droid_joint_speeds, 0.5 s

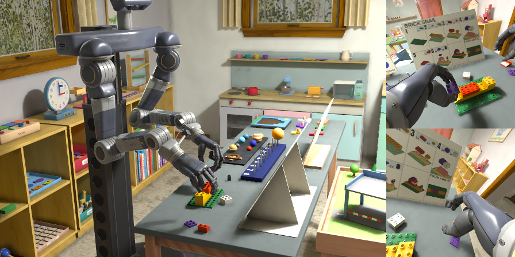R joints -5 8 13 99 12 -56 1, 545 -204 847, 26 22 -94, 96 -15 23, 47, tips 15 16 124, 24 77 125, 6 78 125, -10 40 66, -21 39 60. L joints 39 -24 -57 109 -19 -40 35, 427 2 835, 28 -43 -86, -95 -24 -19, 26, tips 15 -25 124, 23 -66 125, 6 -66 125, -10 -43 56, -22 -42 51. Torso joints 591. Base. Camera 1317 -1365 1444, -56 79 -27, 82 57 -3

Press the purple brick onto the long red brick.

[-0.03, 0.16, 0.04, -0.10, -0.40, 0.12, 0.42, 0.51, 0.000, 0.000, 0.000, 0.000, 0.000, 0.000, 0.000, 0.000, 0.000, 0.000, 0.000, 0.000, 0.000, 0.000, 0.000, 0.26, 0.02, -0.39, -0.27, -0.37, 0.14, 0.41, 0.88, 0.000, 0.000, 0.000, 0.000, 0.000, 0.000, 0.000, 0.000, 0.000, 0.000, 0.000, 0.000, 0.000, 0.000, 0.000, 0.000, 0.000, 0.000, 0.000]
